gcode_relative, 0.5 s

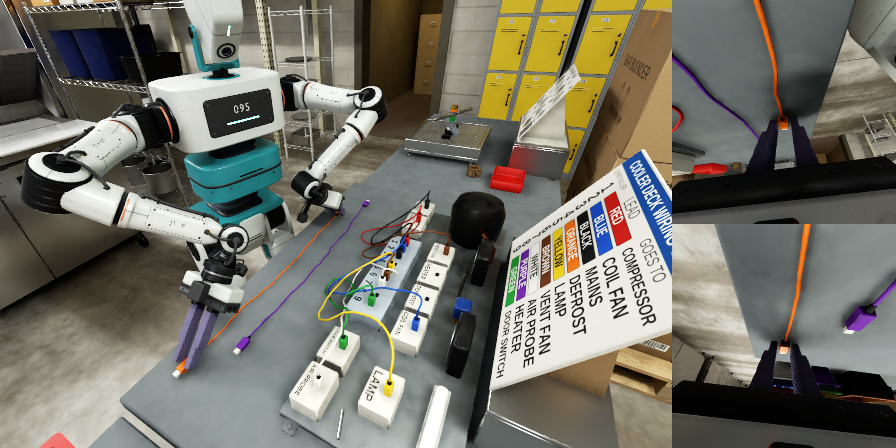R 465 -400 19, 20 -68 -71, 96 28 0, 23. L 284 219 19, -21 68 -71, -96 -29 0, 23. Base. Camera 971 -449 599, -60 58 -55, 71 71 -3

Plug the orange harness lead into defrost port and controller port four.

T1 G91 G1 X0.0 Y0.0 Z1.0 A0.1 B-0.3 C-0.3 S0.0
T2 G91 G1 X-0.2 Y-0.5 Z1.8 A0.0 B-0.2 C0.0 S0.0
